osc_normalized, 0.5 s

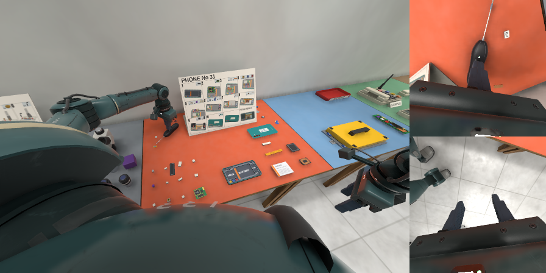R 420 -259 133, -1 0 -100, 95 -31 -1, 56. L 490 470 45, -1 0 -100, 5 100 0, 0. Base. Head 28 47. Camera 100 38 558, 60 32 -73, 47 -88 0

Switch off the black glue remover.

[0.000, 0.000, 0.000, 0.000, 0.000, 0.000, -0.02, -0.004, -0.001, -0.106, 0.000, 0.002, 0.014, 1.00, 0.000, 0.000, 0.000, 0.000, 0.000]
